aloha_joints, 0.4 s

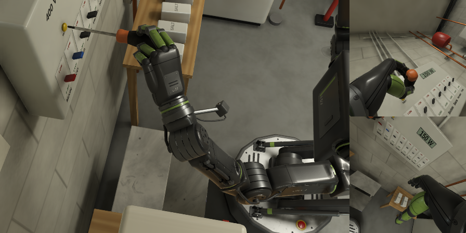R joints 159 17 -105 52 117 -105 35, 405 -133 1300, 0 0 -100, 100 0 0, 96, tips 15 -12 123, 21 106 124, 4 106 125, -13 107 122, -28 104 102. L joints 94 18 -10 54 94 -53 -48, 637 160 1330, 67 -71 -21, 0 28 -96, 26, tips 15 -26 124, 24 -67 125, 6 -67 125, -10 -43 56, -22 -42 51. Torso joints 239. Camera 542 636 1931, 1 -47 -88, -99 -15 7
[1.647, 0.315, -0.171, 0.937, 1.637, -0.929, -0.837, 0.28, 0.015, -0.026, 0.124, 0.024, -0.067, 0.125, 0.006, -0.067, 0.125, -0.010, -0.043, 0.056, -0.022, -0.042, 0.051, 2.774, 0.295, -1.834, 0.906, 2.046, -1.829, 0.602, 1.00, 0.015, -0.012, 0.123, 0.021, 0.106, 0.124, 0.004, 0.106, 0.125, -0.013, 0.107, 0.122, -0.028, 0.104, 0.102, 0.239]

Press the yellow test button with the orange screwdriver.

[1.709, 0.274, -0.149, 0.760, 1.667, -0.948, -0.974, 0.12, 0.015, -0.042, 0.120, 0.023, -0.059, 0.123, 0.006, -0.059, 0.122, -0.011, -0.043, 0.056, -0.022, -0.042, 0.051, 2.769, 0.292, -1.835, 0.901, 2.045, -1.828, 0.599, 1.00, 0.015, -0.012, 0.123, 0.021, 0.106, 0.124, 0.004, 0.106, 0.125, -0.013, 0.107, 0.122, -0.028, 0.104, 0.102, 0.239]
